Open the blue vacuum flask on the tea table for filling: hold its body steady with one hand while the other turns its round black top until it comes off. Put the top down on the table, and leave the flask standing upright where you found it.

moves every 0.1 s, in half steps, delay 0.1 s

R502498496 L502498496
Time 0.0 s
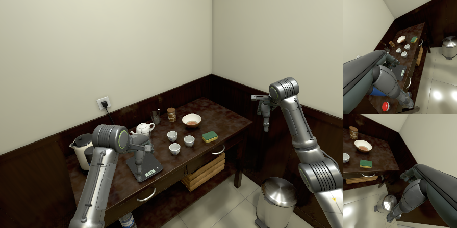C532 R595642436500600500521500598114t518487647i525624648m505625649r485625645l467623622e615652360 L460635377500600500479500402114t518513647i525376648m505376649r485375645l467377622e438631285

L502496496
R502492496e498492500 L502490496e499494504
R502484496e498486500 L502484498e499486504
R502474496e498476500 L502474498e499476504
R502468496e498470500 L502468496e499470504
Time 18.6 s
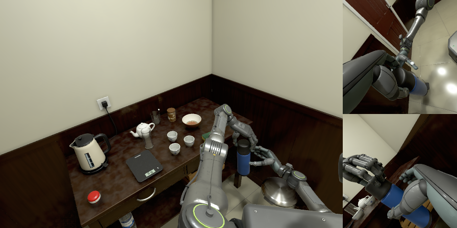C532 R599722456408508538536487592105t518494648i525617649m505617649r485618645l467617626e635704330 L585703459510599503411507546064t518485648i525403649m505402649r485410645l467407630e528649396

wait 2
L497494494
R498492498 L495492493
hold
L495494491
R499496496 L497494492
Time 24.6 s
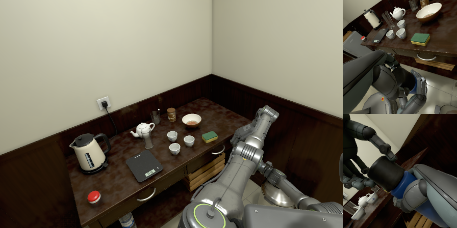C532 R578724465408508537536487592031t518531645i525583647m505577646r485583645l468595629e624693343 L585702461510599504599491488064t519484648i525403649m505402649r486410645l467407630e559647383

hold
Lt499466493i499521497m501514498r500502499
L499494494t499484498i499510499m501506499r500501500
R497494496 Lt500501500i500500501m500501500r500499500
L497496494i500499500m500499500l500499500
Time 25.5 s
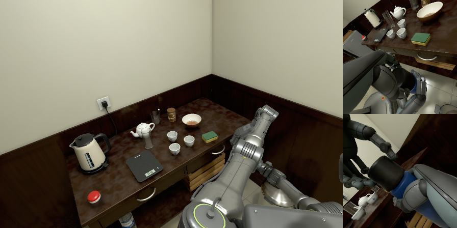C532 R577724465408507538536487592031t519532645i525583647m505577646r485583645l467595629e624693343 L585702461510599503599490488069t519487648i525400649m505399649r485408645l467406630e559645384

L497498494500514500500t499509500i500491500m500491500r500487500l500488500
L497498494502526502500t499510500i500489500m500489500r500485500
L497498492504536501500t499506500i500494500m500494500l501495499
Rt500527493i500488499l499495500 L499498494506546501500i500499500m500499500l500496499
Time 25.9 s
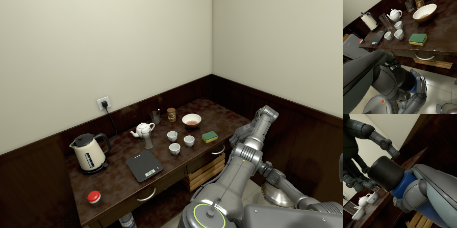C532 R577724465408507537536487592031t518531645i525583647m505577646r485583645l467595629e624693343 L585702461510599502597491479089t519496648i525389649m505389649r485394645l467394630e558649383

L499498494506558501500i500502500m500502500
L501498494508568503500t500499500i500503500m500503500
Ri500486497l500494501 L499498494510576503500
L499498494510586503500m500502500
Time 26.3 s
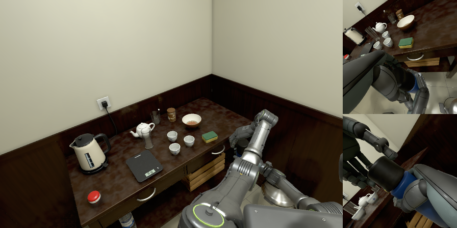C532 R577724465408507537536487592032t518531646i525584648m505577646r485583645l467594629e624693343 L586702461510599502585492447088t518497648i525391649m505390649r485392645l467390629e555664377

L499498492512596503500
L499498492512604503500
Rt502527493i500488499l500495500 L499498492512608503500
L499498494512612503500
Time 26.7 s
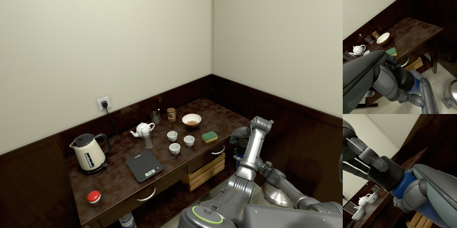C532 R577724465408507537536487592031t518531646i525583647m505577646r485583645l467594629e624693343 L586702460510599502544498410087t518497648i525392649m505392649r485391645l467390628e550680368

L499498494512614503500
L497498494514618502500
Rl500494501 L495498493512618502500
L495498493512618502500
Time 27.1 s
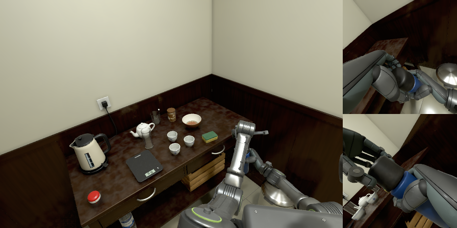C532 R577724465408507538536487592032t518531646i525584648m505577646r485583645l467593629e624693343 L586702459508600503478505402087t518497648i525392649m505392649r485391645l467390628e539688366

L495496495510616501500
Rl500495500 L496496498510614501500
L496496498510610499500
L494496497508608499500
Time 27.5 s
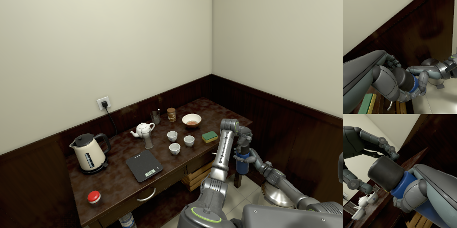C532 R577724465408507538536487592032t518531646i525584648m505577646r485583645l467593629e624693343 L585702459508600504422508438087t518497648i525392649m505392649r485391645l467390628e525687374

L494496497508604499500
L494494497508598501500
L496494498508590501500
L498494498506584501500
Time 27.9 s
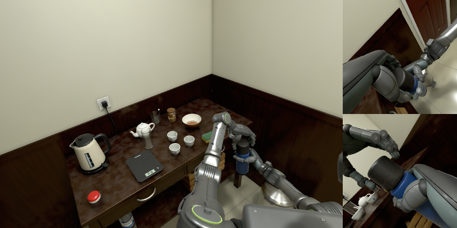C532 R577724465408507538536487592032t518531646i525584648m505577646r485583645l467593629e624693343 L584703459509599504401509493087t518497648i525392649m505392649r485391645l467390628e520675384

L496494498506572501500
L496494498504562501500
L499494496504552502500
L499494496504536502500
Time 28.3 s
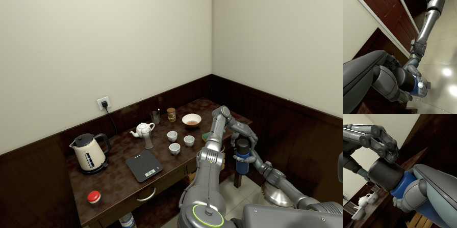C532 R577724465408507538536487592032t518531646i525584648m505577646r485583645l467593629e624693343 L584702459510599503406508534087t518497648i525392649m505392649r485391645l467390628e524659393

hold
hold
L499496494500502500500
hold
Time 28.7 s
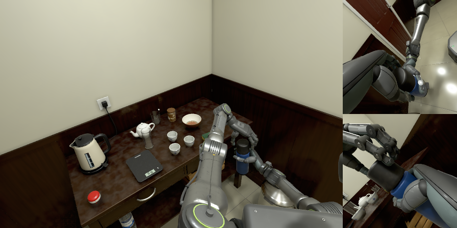C532 R577724465408507538536487592032t518531646i525584648m505577646r485583645l467593629e624693343 L584702460510599503411507545087t518497648i525392649m505392649r485391645l467390628e528650396

hold
hold
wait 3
R501492494
hold
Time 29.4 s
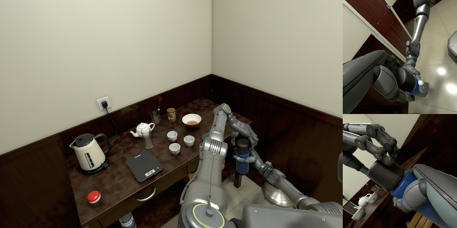C532 R577724465408507538536487592032t518531646i525584648m505577646r485583645l467593629e624693343 L584702460510599503411507546087t518497648i525392649m505392649r485391645l467390628e528648396

hold
R501494494
Rt500527493i500486497
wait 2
Lt500497500i500503500m500503500r500502500l500507501
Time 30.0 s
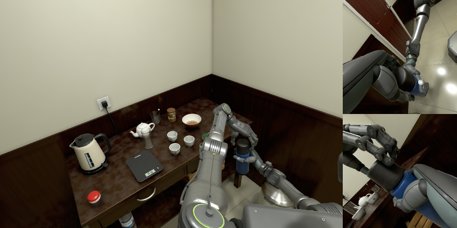C532 R577724464408507538536487592031t518531646i525583647m505577646r485583645l467593629e624693343 L584702460510599503411507546087t518497648i525392649m505392649r485391645l467390628e528648396

Lt500494500i500506500m500506500r500505500l500510501
Lt500491500i500509500m500509500r500508500l500512501
Ri500488499l500495501 Lt500490500i500510500m500510500r500510500l500506500
Lt500489500i500511500m500511500r500511500l500506500
Lt500498500i500501500m500501500r500505500l500500501
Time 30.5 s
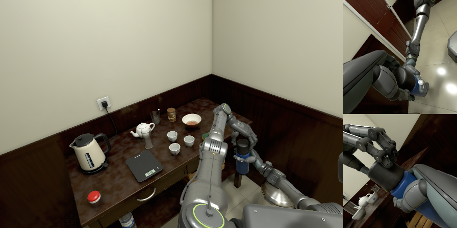C532 R577724464408507538536487592031t518531646i525583647m505577646r485583645l467593629e624693343 L584702460510599503411507546070t518488648i525400649m505400649r485400645l467403630e528648396

Lt501483499i499508500m500503499l500499500
Lt502467495i499515498m500506498
Rl500496500 L499496492500494500500t502462492i499520497m501510497
L501496492498480500500m501511498
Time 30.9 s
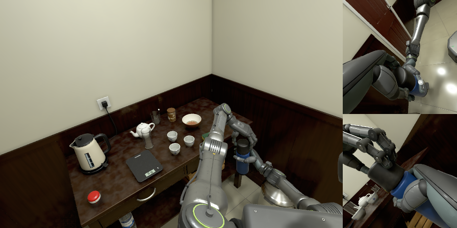C532 R577724464408507538536487592032t518531646i524584648m505577646r485583645l467593629e624693343 L584702460510599503411507545066t518484648i525401649m504401649r485405645l467403630e528649396

L501496492498466498500t503462491i499525496m501515497r500504500l500503500
L501496492496452498500l500504500
L501496492494440497500
L503496492492428497500
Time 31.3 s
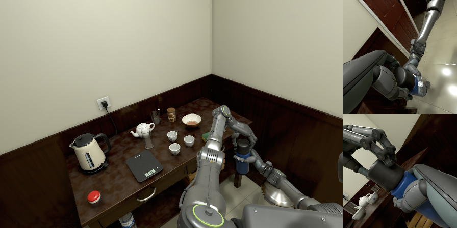C532 R577724464408507537536487592032t518531646i525584648m505577646r485583645l467594629e624693343 L584702460509599504404508527065t517484648i525401649m505401649r485408645l468406630e524659393

L503496492492420497500
L505496495492412497500
L505496495492404497500
L504496497490398497500
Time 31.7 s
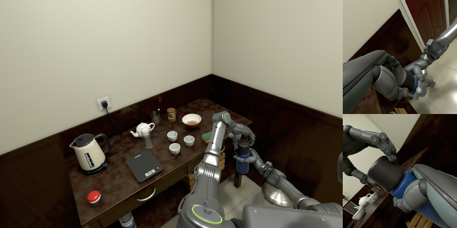C532 R577724464408507537536487592032t518531646i525584648m505577646r485583645l467594629e624693343 L584702459509600503402510480065t516484648i525401649m505401649r485409645l467407630e520674385

L504496497490394497500t506462491
L504496499490390497500
L504496499490386497500
L504496499490384497500
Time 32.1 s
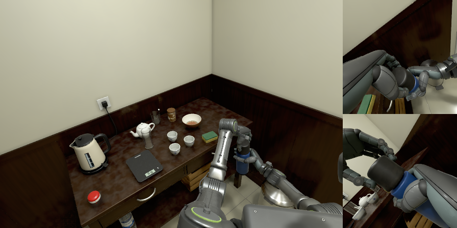C532 R577724464408507537536487592032t518531646i525584648m505577646r485583645l467593629e624693343 L585702459510599503432509427065t517484648i525401649m505401649r485409645l467407630e524686374

L504496501488382498500
L504496501488382498500
Rt501526493l500495501 L504494501488382500500
L502494500488382500500
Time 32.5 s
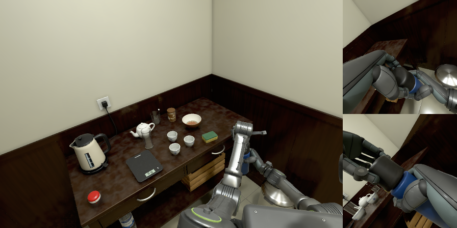C532 R577724464408507537536488592032t518531646i524584648m505577646r485583645l467593629e624693343 L585702460511599503494504400065t518484648i525401649m505401649r485409645l467407630e537689366

L502494500486382500500
L500492500486386498500
L500490500488390498500
L498488500488396498500
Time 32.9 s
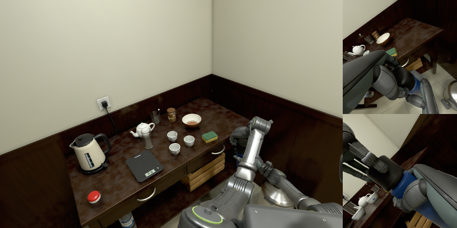C532 R578724465408508537536488592032t518531646i524584648m505577646r485583645l467593630e624693343 L585702461511599503557496418065t518484648i525401649m505401649r485409645l467407630e549680368

L498488498488404500500
L496488498488416498500
L495488495492436501500
L495490495494462499500
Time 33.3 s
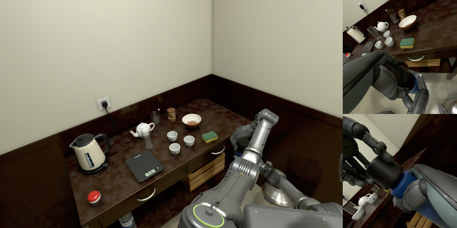C532 R578724464408507537536487592032t518531646i524584648m505577646r485583645l467593630e624693343 L585701461511599503591492460065t519484648i525401649m504401649r485409645l467407630e555664377

hold
L497496496498496500500
hold
hold
